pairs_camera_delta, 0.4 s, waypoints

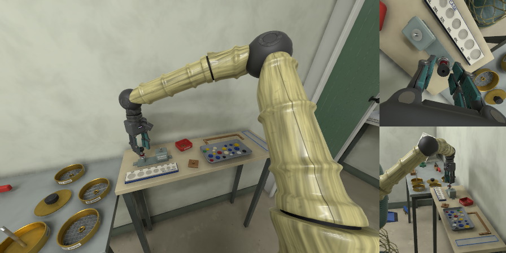R -235 99 611, 0 89 46, -62 36 -70, 40. Camera 464, 0 -89 -46

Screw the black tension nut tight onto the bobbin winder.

rotation rx=+0.4 ry=-46.1 rz=-24.0
